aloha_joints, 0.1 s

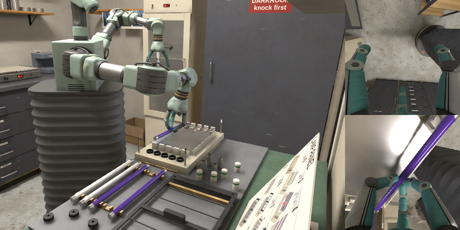R joints 86 42 -95 106 -112 101 63, 428 -181 938, -23 10 -97, -82 51 25, 8, tips 0 -18 146, 1 7 145, -8 6 142. L joints -21 126 24 112 -86 92 -85, 393 377 1141, 0 0 -100, 0 -100 0, 142, tips 0 82 147, 71 -41 147, -71 -41 147. Torso joints 399. Base. Camera 309 -1301 1359, 10 95 -30, 99 -10 2
[-0.358, 2.198, 0.425, 1.962, -1.508, 1.614, -1.476, 1.00, 0.000, 0.082, 0.147, 0.071, -0.041, 0.147, -0.071, -0.041, 0.147, 1.507, 0.740, -1.658, 1.850, -1.949, 1.766, 1.092, 0.05, 0.000, -0.018, 0.146, 0.001, 0.007, 0.145, -0.008, 0.006, 0.142, 0.399, 0.000, 0.000, 0.000]

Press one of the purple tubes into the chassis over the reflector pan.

[-0.358, 2.198, 0.425, 1.962, -1.508, 1.614, -1.476, 1.00, 0.000, 0.082, 0.147, 0.071, -0.041, 0.147, -0.071, -0.041, 0.147, 1.499, 0.728, -1.659, 1.836, -1.952, 1.761, 1.092, 0.19, 0.000, 0.012, 0.127, -0.027, -0.017, 0.114, 0.018, -0.010, 0.119, 0.399, 0.000, 0.000, 0.000]
